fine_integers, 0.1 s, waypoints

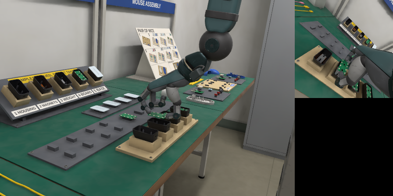R 99 -453 63, 2 -2 -100, 1 -100 2, 28, tips 16 18 107, 16 77 108, 7 44 66. Base. Camera 724 -168 310, -85 -44 -28, -48 87 8
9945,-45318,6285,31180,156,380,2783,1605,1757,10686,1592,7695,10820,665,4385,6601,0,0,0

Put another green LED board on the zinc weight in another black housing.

9716,-45279,6390,31153,161,414,1300,1687,2166,10624,1621,7290,10733,662,4387,6591,-186,0,4
